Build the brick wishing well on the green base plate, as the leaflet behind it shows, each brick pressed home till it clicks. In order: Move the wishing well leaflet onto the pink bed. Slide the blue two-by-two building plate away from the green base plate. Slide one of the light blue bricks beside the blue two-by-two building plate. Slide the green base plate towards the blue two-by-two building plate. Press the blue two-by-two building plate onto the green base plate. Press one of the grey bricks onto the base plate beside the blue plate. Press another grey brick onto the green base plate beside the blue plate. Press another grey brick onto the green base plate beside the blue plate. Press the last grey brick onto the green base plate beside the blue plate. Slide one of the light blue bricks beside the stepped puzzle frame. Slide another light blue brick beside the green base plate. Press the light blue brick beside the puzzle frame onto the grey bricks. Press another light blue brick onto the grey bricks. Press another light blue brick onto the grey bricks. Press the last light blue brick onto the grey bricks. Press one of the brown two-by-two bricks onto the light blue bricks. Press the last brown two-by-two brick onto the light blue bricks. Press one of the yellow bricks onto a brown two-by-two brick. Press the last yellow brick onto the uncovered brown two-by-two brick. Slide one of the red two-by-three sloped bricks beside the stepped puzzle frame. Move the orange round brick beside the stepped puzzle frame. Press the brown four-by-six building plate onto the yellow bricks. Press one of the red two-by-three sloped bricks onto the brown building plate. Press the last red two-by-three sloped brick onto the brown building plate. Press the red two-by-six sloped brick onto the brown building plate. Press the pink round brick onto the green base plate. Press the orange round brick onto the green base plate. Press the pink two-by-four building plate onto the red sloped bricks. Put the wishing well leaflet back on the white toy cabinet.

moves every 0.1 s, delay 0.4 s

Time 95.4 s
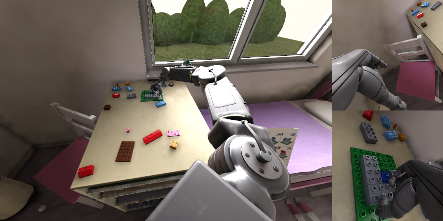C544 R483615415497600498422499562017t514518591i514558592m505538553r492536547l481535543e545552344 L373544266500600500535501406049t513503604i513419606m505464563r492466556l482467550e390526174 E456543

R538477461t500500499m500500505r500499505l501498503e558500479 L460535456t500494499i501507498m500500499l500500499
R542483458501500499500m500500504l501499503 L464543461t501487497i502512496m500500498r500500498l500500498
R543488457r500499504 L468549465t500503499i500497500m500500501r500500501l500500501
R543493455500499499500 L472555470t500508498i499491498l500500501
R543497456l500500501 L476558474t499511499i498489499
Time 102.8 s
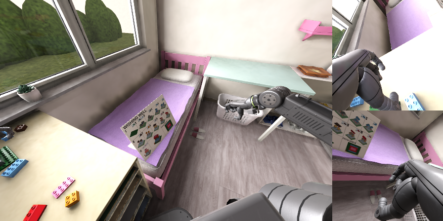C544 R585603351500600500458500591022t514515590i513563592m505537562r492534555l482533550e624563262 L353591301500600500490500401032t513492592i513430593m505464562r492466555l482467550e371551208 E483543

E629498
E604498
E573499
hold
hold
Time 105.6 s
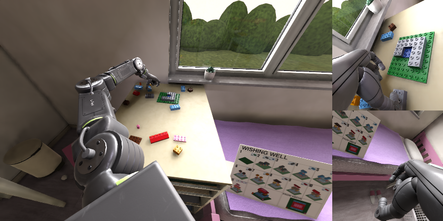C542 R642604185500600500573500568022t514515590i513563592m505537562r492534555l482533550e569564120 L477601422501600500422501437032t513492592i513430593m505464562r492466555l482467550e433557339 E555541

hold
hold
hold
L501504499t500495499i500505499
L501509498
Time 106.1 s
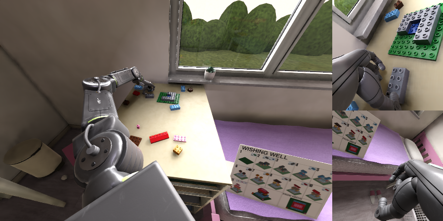C542 R642604185500600500573500568022t514515590i513563592m505537562r492534555l482533550e569564120 L469613427501600500429501430032t513492592i513430593m505464562r492466555l482467550e435557341 E555541

L501510498i501504499
L500508498t501496499i501505499
L500505499t501496500i501505500
L500503499i501505500
Lt500498500i500505500
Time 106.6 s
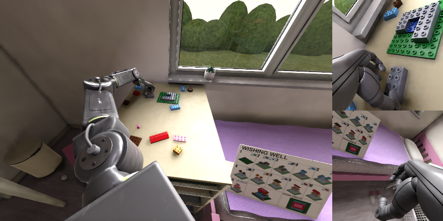C542 R642604185500600500573500568022t514515590i513563592m505537562r492534555l482533550e569564120 L469616427500600501429501430026t513488591i513434592m505464562r492466555l482467550e436557341 E555541

L499500499i500505500
Lt500498499i500505500
Lt500499500i500500501
Lt500497499i500502499m500500499r500500499
L500498499500499500500t500496499i500503498m500500498r500500498l501500498
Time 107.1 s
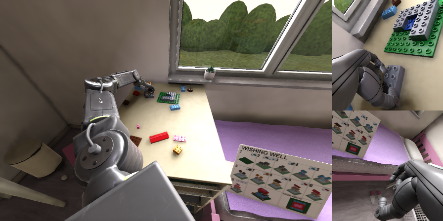C542 R642604185500600500573500568022t514515590i513563592m505537562r492534555l482533550e569564120 L469618427500600501429501430018t514483591i514441591m505464562r492466555l482467550e436557341 E555541

L504491499500495500500t500495499i501506498m500500497r500500497
L508482499500489500500m500500497
L514476499500479500500m500500497r500500498l500500498
L519476500500470500500t500495498i501507498m500500497r500500498l500500498
L523480501501465500500t500494497i501508497r500500498
L524485501501462500500t501492497i502509496m500500497r500500498l500500498
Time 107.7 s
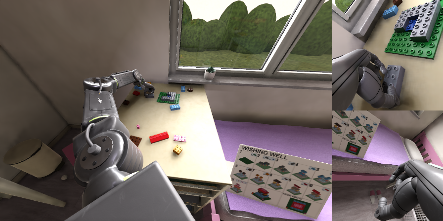C542 R642604185500600500573500568022t514515590i513563592m505537562r492534555l482533550e569564120 L470616427500600500431500428016t514482591i514442592m505464560r492466553l482467548e435557341 E555541

L524489501501461500500i502510496r500499498
L523492501501461500500t501491497i502511496m500500498l500499498
L523494501501462500500m500499498r500499498
L524496500501462500500
L525498500501462500500
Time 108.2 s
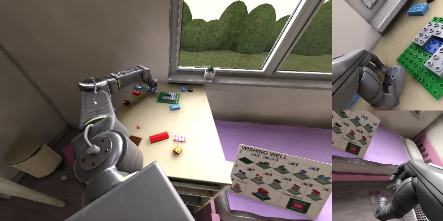C542 R642604185500600500573500568022t514515590i513563592m505537562r492534555l482533550e569564120 L479608427500600500470500405016t514481591i514442592m505463556r492467550l482467546e433557340 E555541

L526500500500462500500r500499499l500499499e548488516
L527503500500465500500e551489515
L526504500501470500500e550491512
L518504500501480500500
hold
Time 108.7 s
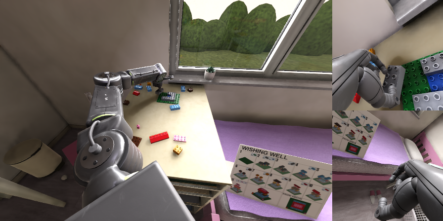C542 R642604185500600500573500568022t514515590i513563592m505537562r492534555l482533550e569564120 L489607427499600501526501404016t514482591i514443592m505462553r492466548l482466544e445554346 E555541

L502501499
hold
hold
L499501502500502499500
L499503504501503498500
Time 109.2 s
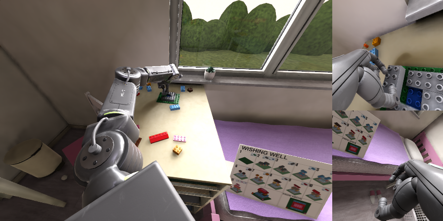C542 R642604184500600500573500568022t514515590i513563592m505537562r492534555l482533550e568564120 L497608427499600501557501418016t514482591i514443592m505462553r492465548l482465543e462551350 E555541

L498508503
L498511501
L499512499
L501510497
L501508497
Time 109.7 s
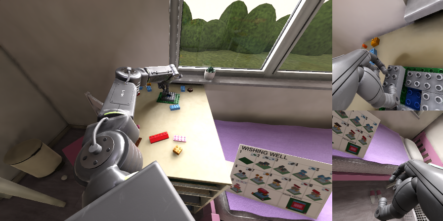C542 R642604184500600500573500568022t514515590i513563592m505537562r492534555l482533550e569564120 L498609428501600501555501417016t514482591i514443592m505462553r492465548l482465543e462552350 E555541

L501506498
L500504499
L501501499
L500500500
L498501501
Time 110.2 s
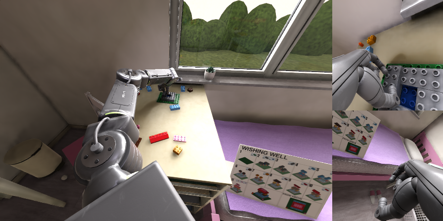C542 R642604184500600500573500568022t514515590i513563592m505537562r492534555l482533550e569564120 L498614428501600502555501416016t514482591i514443592m505462553r492465548l482465543e462553350 E555541

L498501500
L497502498
L498506498
L499511499
L500515500
L500518500
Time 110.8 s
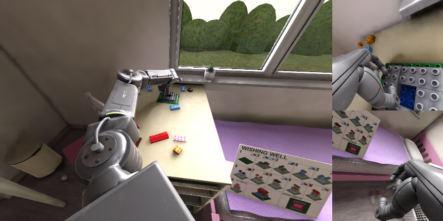C542 R642604185500600500573500568022t514515590i513563592m505537562r492534555l482533550e569564120 L498615428501600502555501416016t514482591i514443592m505462553r492465548l482465543e463554351 E555541

L499516500
hold
L498509501
L498504501
L499501501
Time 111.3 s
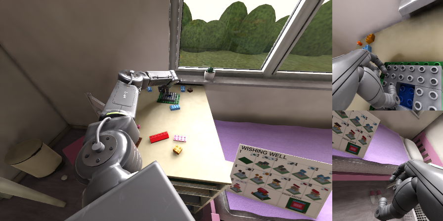C542 R642604185500600500573500568022t514515590i513563592m505537562r492534555l482533550e569564121 L498616429501600502555501416017t514481590i514441591m505462553r492465548l482465543e463555352 E555541

L499499501
L499499500
hold
hold
L499499499t500493497i501508497r500499499
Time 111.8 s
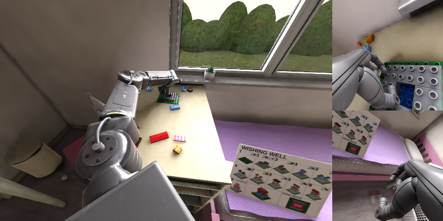C542 R642604185500600500573500568022t514515590i513563592m505537562r492534555l482533550e569564121 L498616429501600502555501416017t514481590i515442591m505462553r492465548l482465543e463555351 E555541

L499497499t500498499i500503499r500499500
L496491500500501500500t500501500i500499500r500501500
L492483500500503501500t500502500r500501500
L479478501501509503500t500503500i500497500
L467477501502515505500t499503500i499495500m500501504r500501503l501502502
L455482502503522507500m500500505l500501502
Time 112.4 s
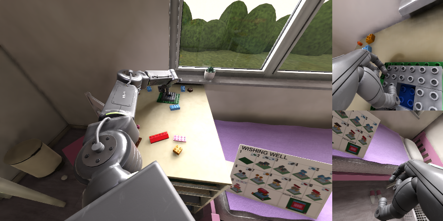C542 R642604184500600500573500568022t514515590i513563592m505537562r492534555l482533550e569564120 L498616428501600502555501416017t514482591i514442592m505462553r492464547l482465543e462554350 E555541

L450488502504526508500t499500499m500500505r499499504l500501505
L448495503505527508500m500500505r500500505l500501504
L450500503505525507500l500500503
L458504502504519506500m500500503r500501503
L469506501503513504500l500500501
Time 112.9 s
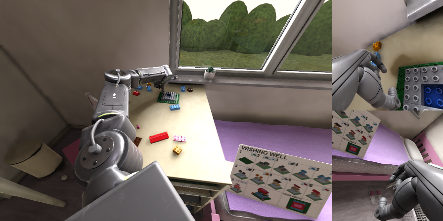C542 R642604184500600500573500568022t514515590i513563592m505537562r492534555l482533550e569564120 L488608429496600504541505409022t514485591i514438592m505463556r492466550l482466545e450553348 E555541

L482505500l501501501
Ll500500501
Ll500500501
hold
hold
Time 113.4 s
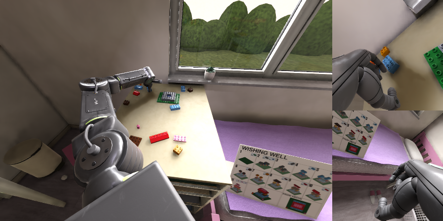C542 R642604185500600500573500568022t514515590i513563592m505537562r492534555l482533550e569564120 L470607430489599512510513401022t513485590i513437592m505463562r492466555l482467549e433557340 E555541

Lt504498501i500497501m500500501
Lt519489503i500485505m499501513r500501504l501500501
Lt537472498i503462502m498476538r499493529l500500514
Lt539456487i504455494m498432537r495458545l493481534
Lt523448474i507465489m499415511r494421527l484446530
Lt499453472i507482490m500435488r495420497l484432506
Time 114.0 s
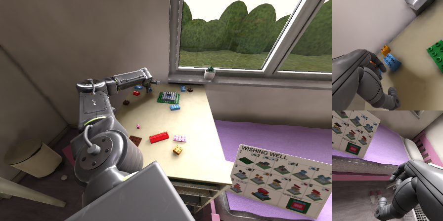C542 R642604185500600500573500568022t514515590i513563592m505537562r492534555l482533550e569564120 L467608431488598513506514401022t516484591i513435593m505463563r492466555l482467550e432558339 E555541

Lt490470480i505490492l489450488
Lt492487490i503494494m500491492l498478486
Lt493495498m500494494r500495495l501494494
L499504499
L499513499
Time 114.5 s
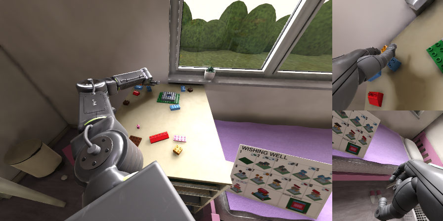C542 R642604185500600500573500568022t514515590i513563592m505537562r492534555l482533550e569564120 L467608431488598513506514401030t559427571i520385587m503383596r486396596l468419587e432558339 E555541

L499522500
L499528500
L499529500
L500526499
L499519499
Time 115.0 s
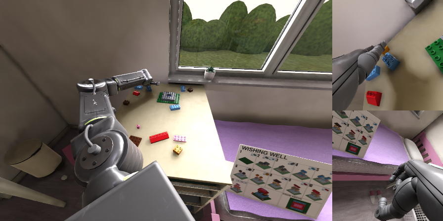C542 R642604185500600500573500568022t514515590i513563592m505537562r492534555l482533550e569564120 L467611431489598513506514401025t547413562i523379581m503371585r485378582l467397572e432558339 E555541

L499511499
L500504495
L500501488
L501500480m501502502
L500500472e479507484
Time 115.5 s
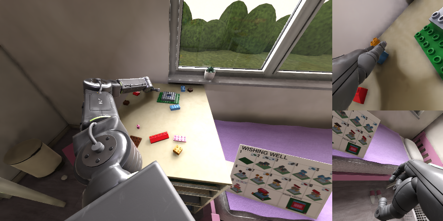C542 R642604185500600500573500568022t514515590i513563592m505537562r492534555l482533550e569564120 L467621431488598513506514401025t547413562i523379581m503371585r485378582l467397572e435558341 E555541

L501500468i500502502
L501500466m500503503
L502500466
L502500465i499502502m500503503
L501500467m501503503
